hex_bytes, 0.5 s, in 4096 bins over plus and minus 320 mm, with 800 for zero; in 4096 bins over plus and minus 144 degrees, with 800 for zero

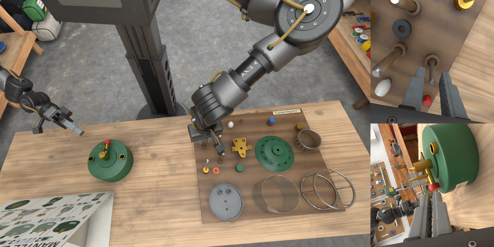R -454 613 283, 81 31 -50, -26 95 16, 4. L 31 651 252, 0 100 0, -97 0 -24, 21. Base. Camera 735, -6 89 45, 100 6 0

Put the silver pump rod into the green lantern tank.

800800800800800800EF9801801801800800800FF3800800800
